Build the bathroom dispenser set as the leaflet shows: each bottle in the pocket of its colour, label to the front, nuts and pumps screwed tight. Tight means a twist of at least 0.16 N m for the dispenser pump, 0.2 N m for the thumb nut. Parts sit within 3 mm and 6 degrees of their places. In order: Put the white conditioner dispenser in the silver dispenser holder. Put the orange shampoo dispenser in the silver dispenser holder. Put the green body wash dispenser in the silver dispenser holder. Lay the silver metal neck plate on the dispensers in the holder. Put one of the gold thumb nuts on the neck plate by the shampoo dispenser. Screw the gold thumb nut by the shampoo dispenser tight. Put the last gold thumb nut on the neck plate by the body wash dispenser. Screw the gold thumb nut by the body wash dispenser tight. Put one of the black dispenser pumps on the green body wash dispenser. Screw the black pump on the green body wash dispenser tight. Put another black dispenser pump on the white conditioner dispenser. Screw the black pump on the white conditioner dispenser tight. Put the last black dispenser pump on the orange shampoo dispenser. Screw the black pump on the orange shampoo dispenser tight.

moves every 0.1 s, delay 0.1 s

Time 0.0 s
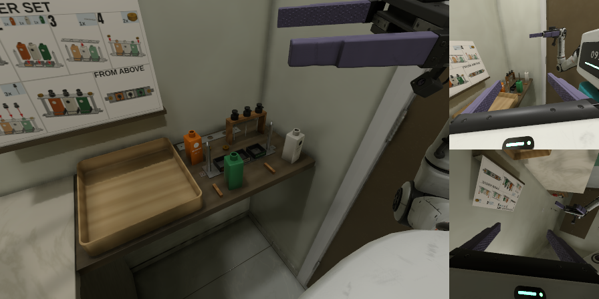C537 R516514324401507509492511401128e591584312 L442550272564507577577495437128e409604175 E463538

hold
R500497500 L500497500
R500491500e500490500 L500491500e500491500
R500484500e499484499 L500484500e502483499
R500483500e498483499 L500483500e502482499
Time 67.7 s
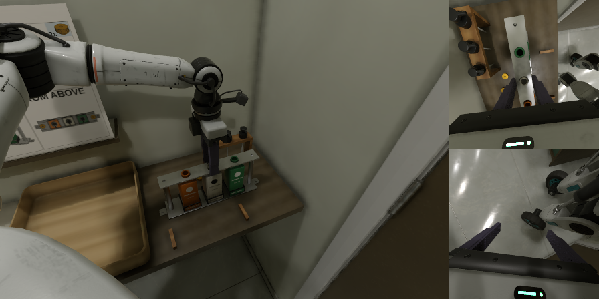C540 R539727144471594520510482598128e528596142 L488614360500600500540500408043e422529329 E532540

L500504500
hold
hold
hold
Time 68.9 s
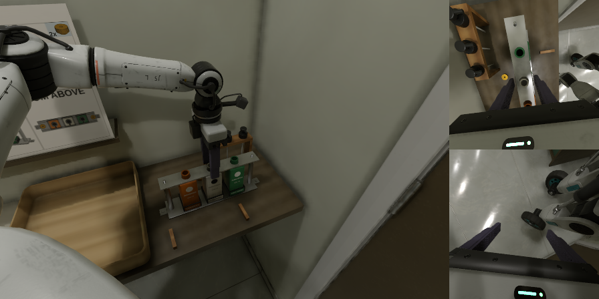C540 R539727144471594520510482598128e528596142 L488614360500600500541500409054e422530329 E532540

L493474504500491500500
L485469508500482500500e490487494
L474477514500472500500
L464495520500463500500
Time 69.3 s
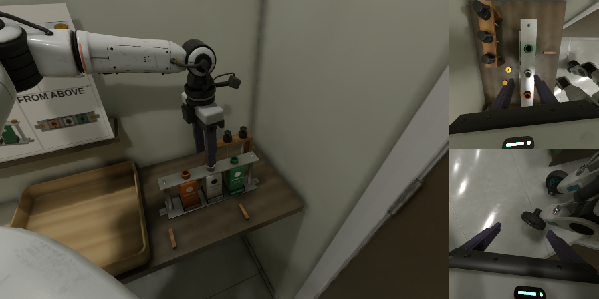C540 R539727144471594520510482598128e527596142 L481602364500600500563500423054e416525326 E532540

L461516522499456501500
L466533520500453501500
L473543516500453500500
L477547512500454500500e496513500
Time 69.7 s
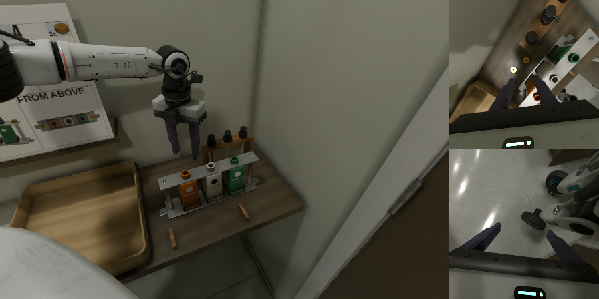C540 R539727144471594520510482598128e527596142 L466615372500600499598499482054e410531325 E532540

L481548510501458501500e501512502
L486546508501466500500e503514503
L490538506501476500500e504513503
L494527504501486500500e504512503
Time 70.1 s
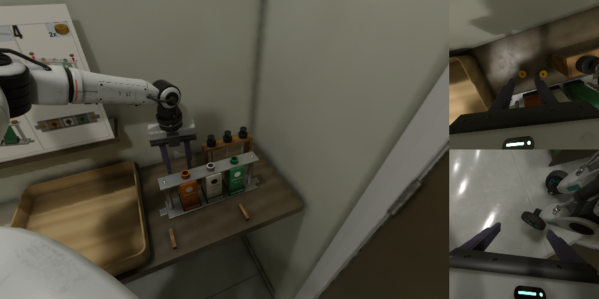C540 R539727144471594520510482598128e528596142 L459635376500600500594500534054e412537326 E532540

L498516502501493500500e501509501
hold
hold
hold
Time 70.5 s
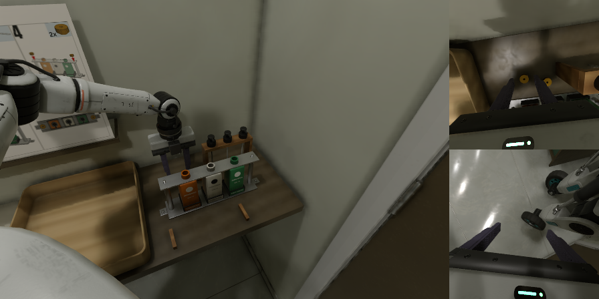C540 R539727144471594520510482598128e528596142 L459639376500600500592500540054e412539326 E532540

hold
hold
hold
hold
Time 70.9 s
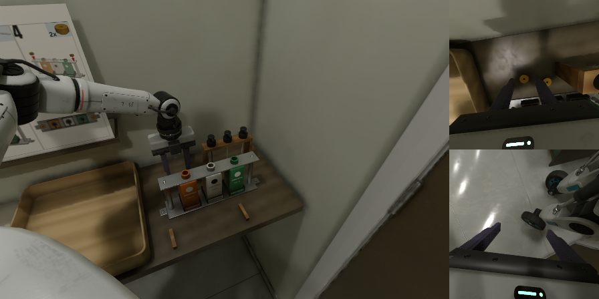C540 R539727144471594520510482598128e528596142 L459639376500600500592500540054e412539326 E532540

L500507500500500500490
L500513500
L500514499
L500511500
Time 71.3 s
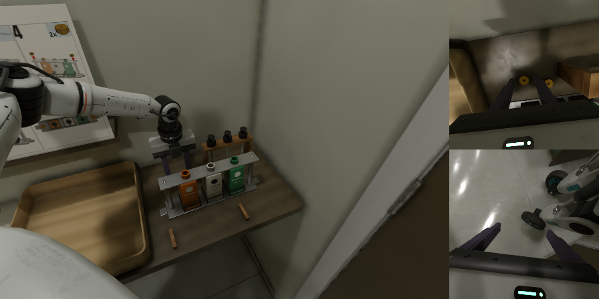C540 R539727144471594520510482598128e528596142 L459643376500600500592500540053e413541327 E532540

L499506500
hold
hold
hold
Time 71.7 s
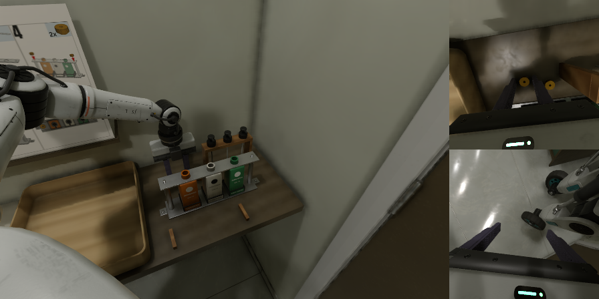C540 R539727144471594520510482598128e528596142 L459645376500600500592500540044e414542327 E532540

hold
L500500500500500500460
L500500500500500500460
L500500500499500500460
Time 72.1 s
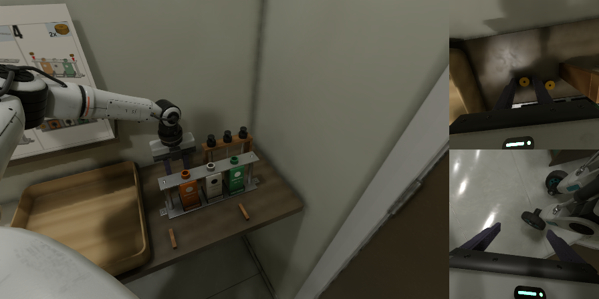C540 R539727144471594520510482598128e528596142 L459645376500600500592500540039e414542327 E532540

L500500500499500500461
L500500500500500500500
hold
L500495500500499500500
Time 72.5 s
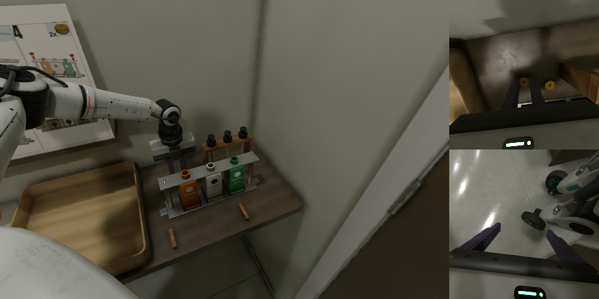C540 R539727144471594520510482598128e528596142 L459645376500600500592500540025e414542327 E532540

L500485500500498500500
L500474499500494500500
L500466496500489500500
L500460492500483500500
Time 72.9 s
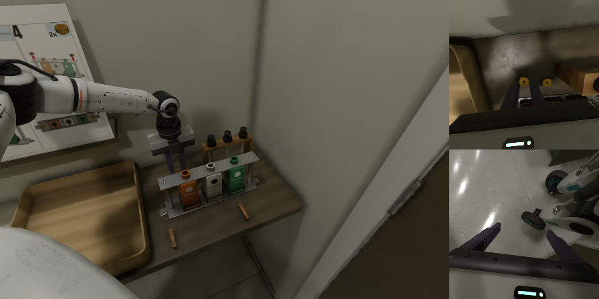C540 R539727144471594520510482598128e528596142 L459634375500600500587499549025e410538325 E532540

L499455488500477500500
L499454484499472501500e483483488
L499455478499468501500e484485488
L499458472499468500500e481491486
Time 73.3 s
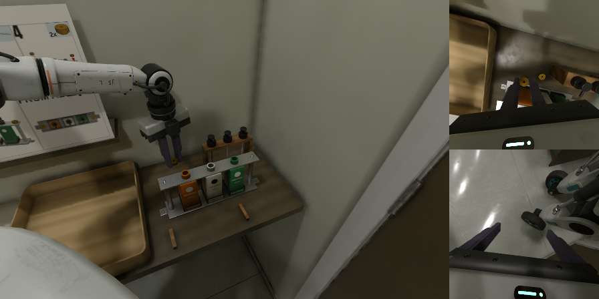C540 R539727144471594520510482598128e528596142 L458614368500600501560499580025e402532320 E532540

L498463466499469500500e479495484
L497475462498471500500
L497492459498476501500
L498505466499482501500
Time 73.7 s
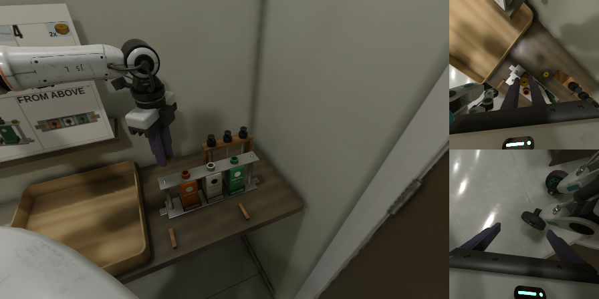C540 R539727144471594520510482598128e528596142 L457603352500600501521499598025e393532313 E532540

L499513479499489500500
L500513491
L500507498499499500500
hold
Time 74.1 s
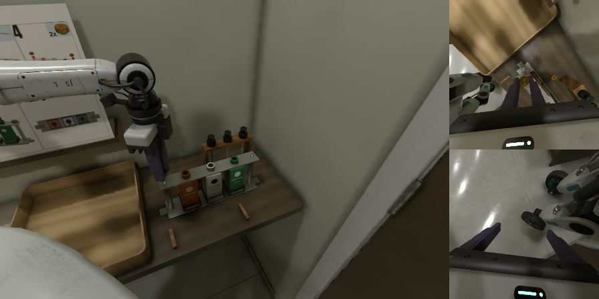C540 R539727144471594520510483598128e528596142 L457607347500600500511500599025e391534311 E532540

L500500499
hold
hold
hold
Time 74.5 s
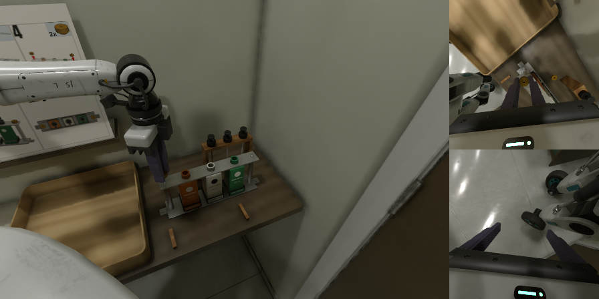C540 R539727144471594520510482598128e528596142 L457607347500600500511500599025e391534311 E532540

hold
L500504500
L500507500
L500508500
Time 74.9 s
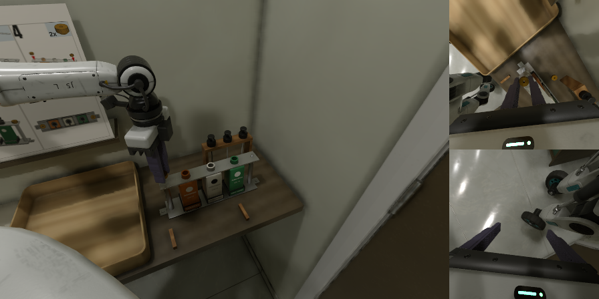C540 R539727144471594520510482598128e528596142 L457609347500600500511500599025e391534312 E532540

L500507500
L500507500
L500507500
hold
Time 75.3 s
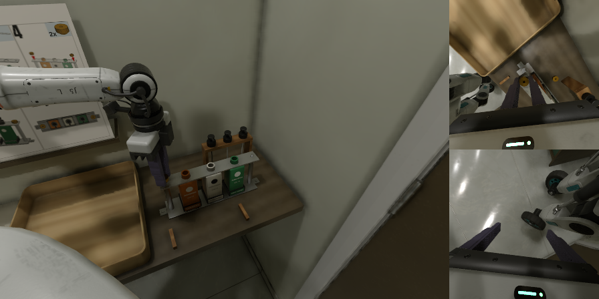C540 R539727144471594520510482598128e528596142 L457612347499600500511500599025e392535312 E532540

L500501500
hold
hold
hold
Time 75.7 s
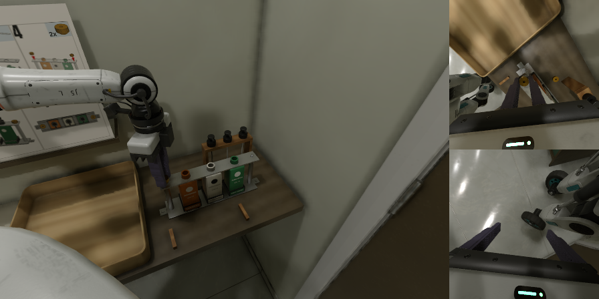C540 R539727144471594520510482598128e528596142 L457612347500600500511500599024e392535312 E532540

L500501500500523501500
L500501500500546501500
L500501500500553500500e499499499
L500501499500554500500
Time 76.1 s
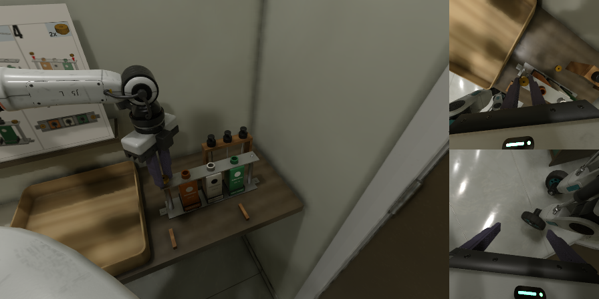C540 R539727144471594520510482598128e528596142 L457613347499600501561500579024e392535312 E532540

L500501499500555500500
L500501499500554500500
L500501499500554500500
L500501499499554500500e499499499
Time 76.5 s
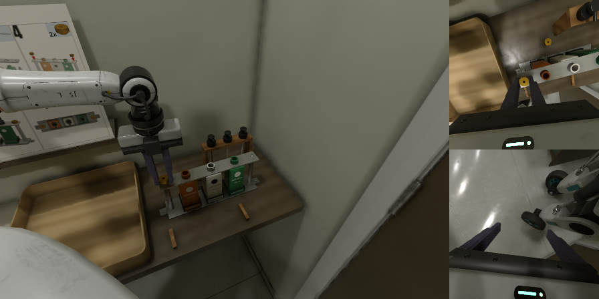C540 R539727144471594520510482598128e528596142 L457613347500600502600500508024e391536311 E532540

L500501499499554500500
L500501499500554500500
L500501499500554500500
L500501499500554500500e501499500
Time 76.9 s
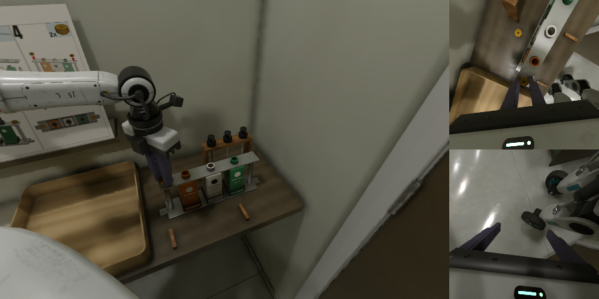C540 R539727144471594520510482598128e528596142 L457613347501600501573500432024e391536311 E532540

L500501499500554500500
L500501499500555500500
L500501499500554500500
L500501499500554500500
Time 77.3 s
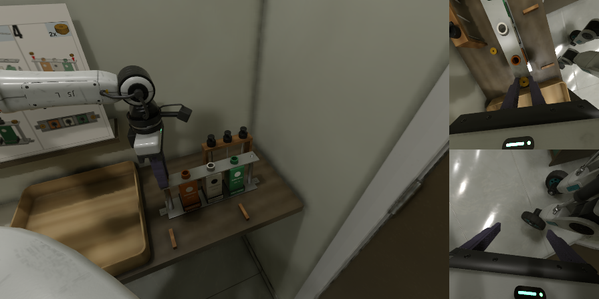C540 R539727144471594520510482598128e528596142 L457613347501600500499500400024e391536311 E532540

L500501499500554500500e502497501
L500501499500554500500
L500501499500554500500
L500501499500554500500
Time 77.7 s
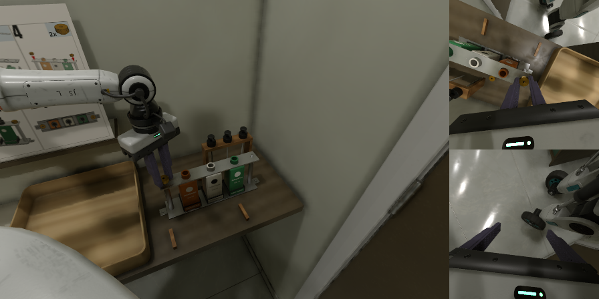C540 R539727144471594520510482598128e528596142 L457613347501600499425500434024e391535311 E532540

L500501499500554500500
L500501499500555500500e500498500
L500501500500555500500
L500501500500554500500
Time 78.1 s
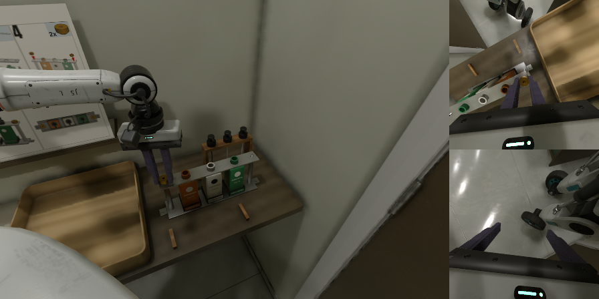C540 R539727144471594520510482598128e528596142 L457613347500600499401500511024e392535312 E532540

L500501500500554500500
L500501499500550500500
L500501499500531500500e499498499
hold
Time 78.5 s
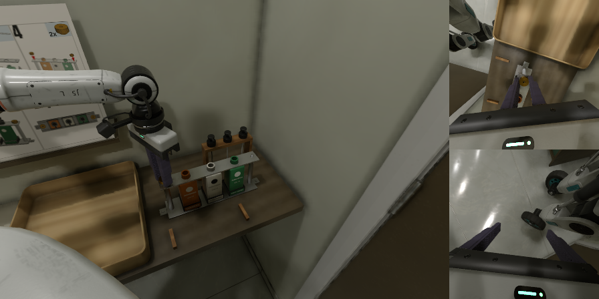C540 R539727144471594520510482598128e528596142 L457613347499600499429500571024e392535312 E532540

hold
L500501500500500500500
hold
hold
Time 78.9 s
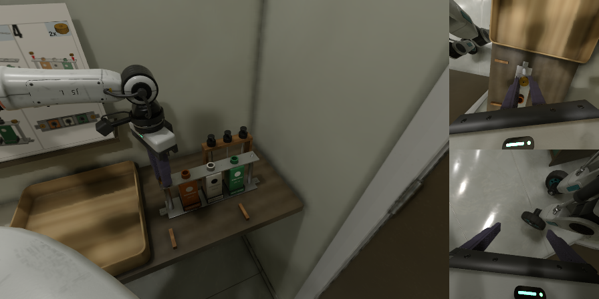C540 R539727144471594520510482598128e527596142 L457612347499600499431500572024e392535312 E532540

L500501500500499500513
hold
hold
L500501500
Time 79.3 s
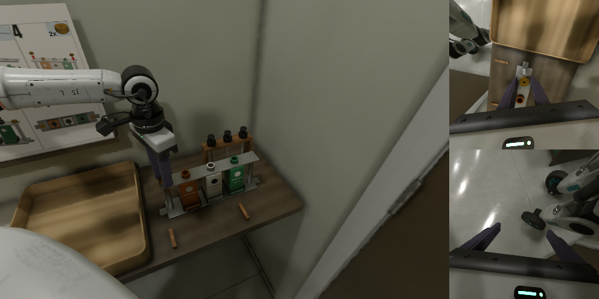C540 R539727144471594520510482598128e527596142 L457613347499600499430500572037e392535312 E532540

L500500500500496500500
L500500500500479500500
L500500500500460500500
L500500500500451500500
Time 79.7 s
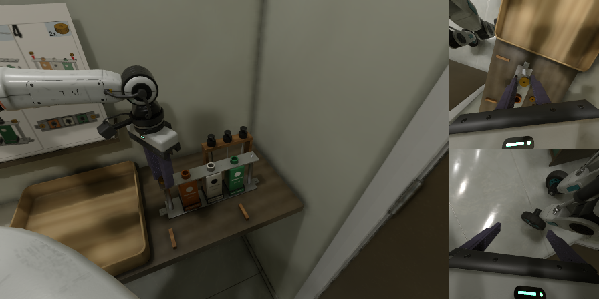C540 R539727144471594520510482598128e527596142 L457613347500600499411500546037e392535312 E532540

L500499500500450500500
L500499500500450500500e501497500
L500500500500450500500
L500500500500450500500
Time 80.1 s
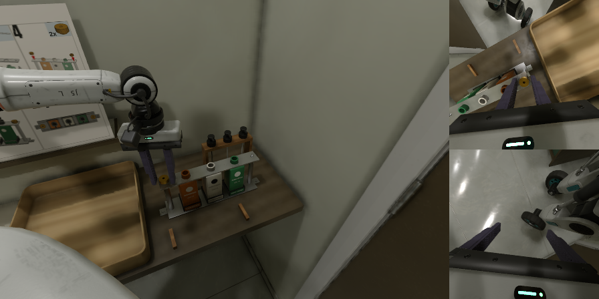C540 R539727144471594520510482598128e528596142 L457613347500600499404500471037e392535312 E532540

L500500500500450500500
L500500501500450500500
L500500500500450500500
L500500500500449500500e501498500
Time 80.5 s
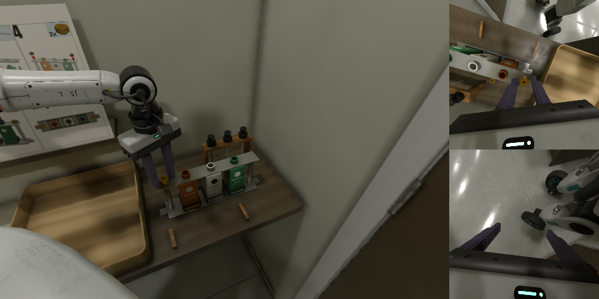C540 R539727144471594520510482598128e528596142 L457613347501600499451500413037e391536312 E532540

L500500500500449500500
L500500500500450500500
L500500500500450500500
L500500500500450500500
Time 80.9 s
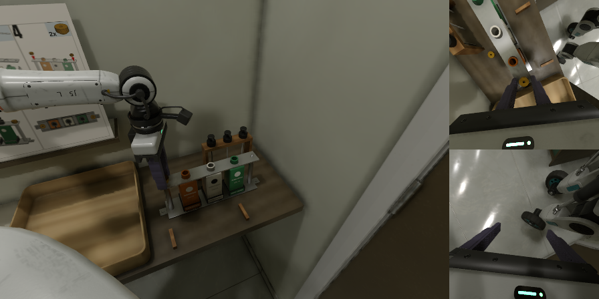C540 R539727144471594520510482598128e528596142 L457613347501600500526500403037e391535311 E532540

L500500500500450500500e501496500
L500500500500450500500
L500499500500450500500
L499500499500450501500
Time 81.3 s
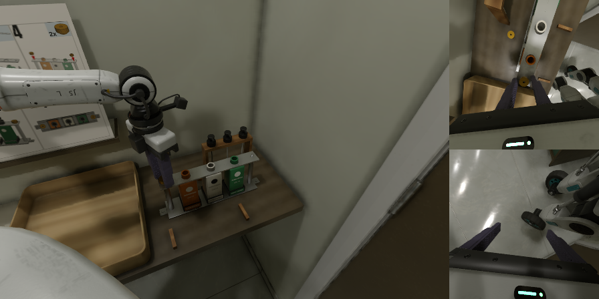C540 R539727144471594520510482598128e527596142 L457613347501600500586500449037e391535311 E532540

L500500500500450500500
L501500500500450500500
L500500500500450500500
L500500500500450500500e502497501
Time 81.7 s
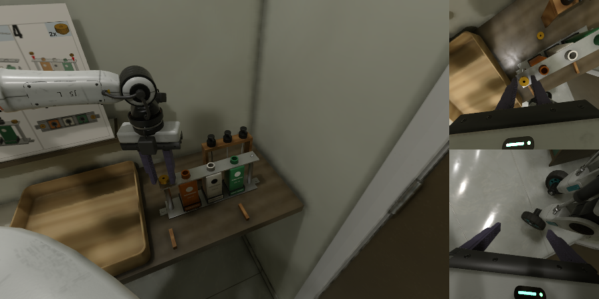C540 R539727144471594520510482598128e527596142 L457613347500600500597500523037e391535312 E532540

L500500500500450500500
L500500500500450500500
L500500500499453500500
L500500500500471500500
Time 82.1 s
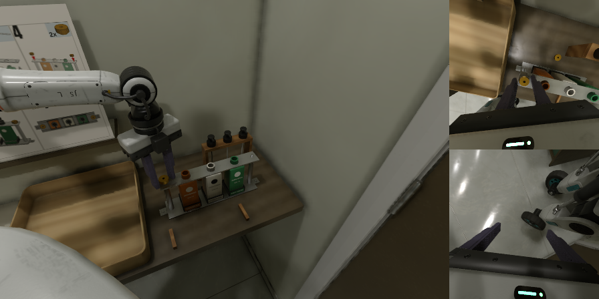C540 R539727144471594520510482598128e528596142 L457613347500600500555500583037e391535312 E532540

hold
L500500500500499500500
hold
L500500500500500500462
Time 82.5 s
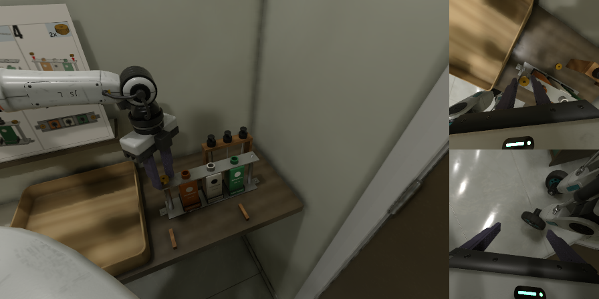C540 R539727144471594520510482598128e528596142 L457613347500600500548500588037e391535312 E532540

hold
hold
hold
L500500499500504500500
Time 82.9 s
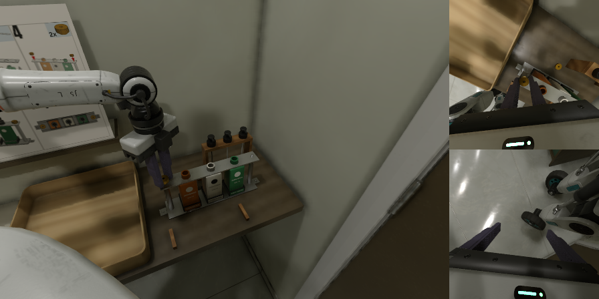C540 R539727144471594520510482598128e528596142 L457613347500600500548500588025e391535312 E532540

L500500499500522500500
L500500499500540500500
L500500499500548500500e501497500
L500500499500550500500
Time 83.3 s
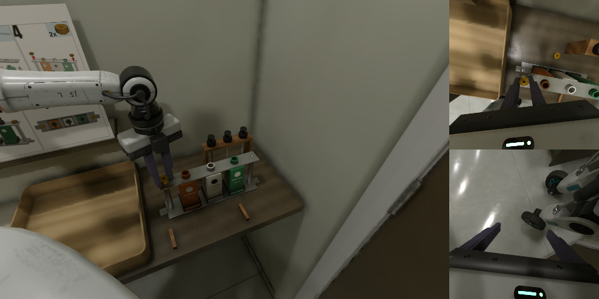C540 R539727144471594520510482598128e528596142 L457613347500600500585500553025e391535311 E532540

L500500500500551500500
L500500500500551500500
L500500500500550500500
L500500500500550500500
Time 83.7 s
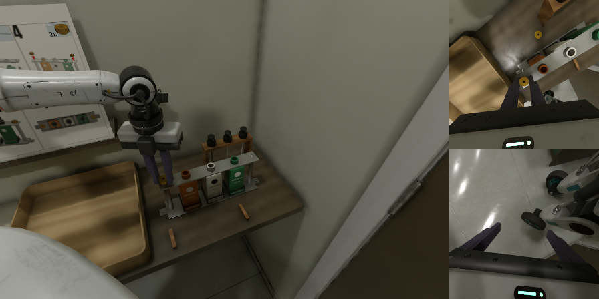C540 R539727144471594520510482598128e528596142 L457613347500600500598500479025e391535311 E532540

L500500500500550500500e501496500
L500500500500550500500
L500500500500550500500
L500500500500550500500
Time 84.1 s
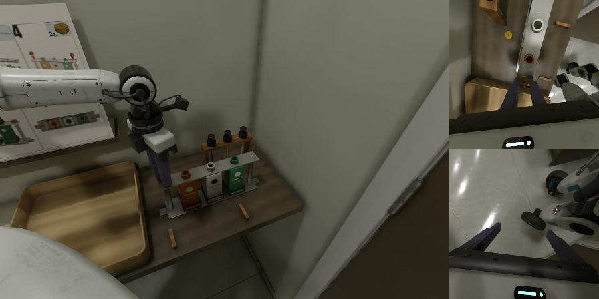C540 R539727144471594520510482598128e528596142 L457613347500600500555500417025e391535312 E532540

L500500500500551500500
L500500500500551500500
L500500500500550500500
L500500500500550500500e500498500
